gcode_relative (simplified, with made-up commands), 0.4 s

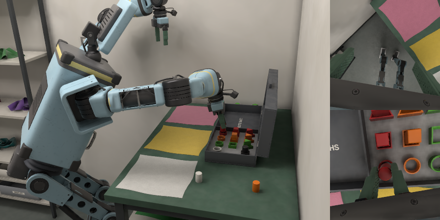R 636 -256 80, 23 -12 -97, -50 -87 -1, 23. L 518 193 393, 1 0 -100, 0 -100 0, 110. Base. Camera -47 -1478 718, 30 88 -37, 94 -34 -5

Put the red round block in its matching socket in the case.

T1 G91 G1 X0.3 Y-0.5 Z-9.1 A0.0 B0.0 C0.0 S18.1
